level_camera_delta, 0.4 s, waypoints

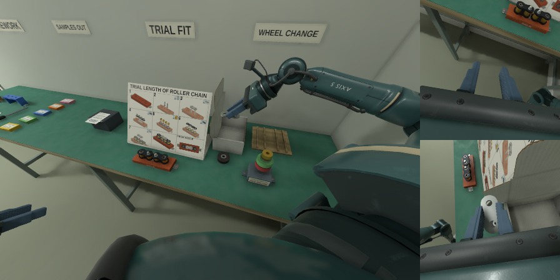R 73 260 432, -68 70 19, 26 -2 97, 22. L -443 363 138, 12 71 70, 99 -1 -16, 36. Base. Head -29 42. Camera 509, 0 67 74, 100 0 0

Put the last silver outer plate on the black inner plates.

R356493453499501501478 L500500500 B500500500 E500500
